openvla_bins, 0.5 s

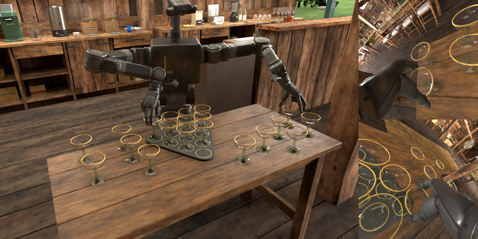R -129 -2 1310, -1 90 43, -30 41 -86, 79, tips 14 1 126, 24 95 126, 6 94 126, -10 43 56, -22 42 51. L 606 -63 1427, 2 90 44, -79 -26 56, 96, tips 15 12 123, 24 -106 124, 6 -106 125, -10 -40 66, -22 -39 60. Base. Camera 1423, -2 -90 -43

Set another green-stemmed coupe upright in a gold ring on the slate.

128 132 130 128 127 130 170 128 128 128 128 128 128 128 128 128 128 128 128 128 128 128 129 132 130 128 128 128 255 128 128 128 128 128 128 128 128 128 128 128 128 128 128 128 128 128 128
